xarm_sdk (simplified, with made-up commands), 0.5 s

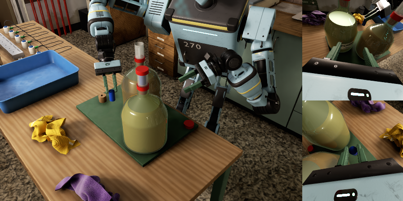R 599 -227 198, 50 44 -74, 66 -75 0, 25. L 471 53 235, 55 -70 -45, -78 -63 3, 66. Base. Camera 1325 372 837, -70 -39 -60, -48 88 -2
right.set_servo_cartesian([598.8, -226.7, 197.9, 179.9, -42.2, 41.6])
right.set_gripper_position(192)
left.set_servo_cartesian([471.1, 53.0, 234.6, 176.0, -63.2, -47.5])
left.set_gripper_position(514)
base.move(0.0, 0.0, 0.0)

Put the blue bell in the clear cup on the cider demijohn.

right.set_servo_cartesian([523.6, -253.8, 294.1, 180.2, -42.1, 38.1])
right.set_gripper_position(166)
left.set_servo_cartesian([465.5, 82.5, 129.5, 178.2, -46.1, -37.7])
base.move(0.0, 0.1, 0.0)
